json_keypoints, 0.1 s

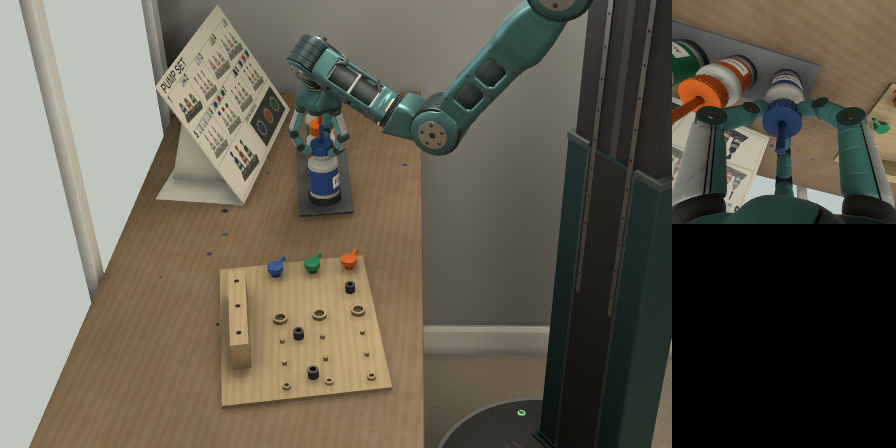R 288 -426 132, 0 -5 -100, 68 74 -4, 39, tips 0 -30 151, 23 13 150, -24 14 151. Base. Camera 1084 1072 1094, -40 -73 -56, -86 51 -5
{"arm": {"points": [288.4, -419.3, 252.3, 268.2, -447.4, 133.6, 308.4, -403.7, 131.3], "thumb": [0.0, -29.5, 151.2], "index": [23.2, 13.4, 150.3], "middle": [-24.0, 13.8, 150.7]}, "base": [0.0, 0.0, 0.000]}

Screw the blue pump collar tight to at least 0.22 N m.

{"arm": {"points": [288.6, -420.1, 253.1, 263.5, -448.3, 134.6, 311.2, -403.9, 131.9], "thumb": [0.0, -32.3, 152.1], "index": [25.7, 14.9, 151.3], "middle": [-26.1, 15.2, 151.7]}}
